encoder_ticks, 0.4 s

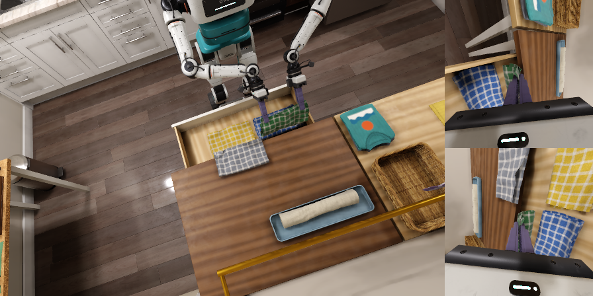R joints 65 6 -82 77 19 -75 -14, 645 20 853, 73 0 -68, -68 0 -73, 4. L joints 95 39 -123 98 32 -47 5, 644 215 853, 73 0 -68, 68 0 73, 4. Torso joints 346. Base. Camera 1152 -217 1976, -37 -2 -93, 30 94 -14
2788,2113,1117,2919,2265,1200,1891,4,3128,2494,646,3165,2411,1513,2099,4,346,0,0,2048

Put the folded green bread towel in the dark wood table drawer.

2763,2095,1120,2860,2298,1227,1864,4,3098,2469,635,3113,2472,1547,2059,2,346,0,0,2048
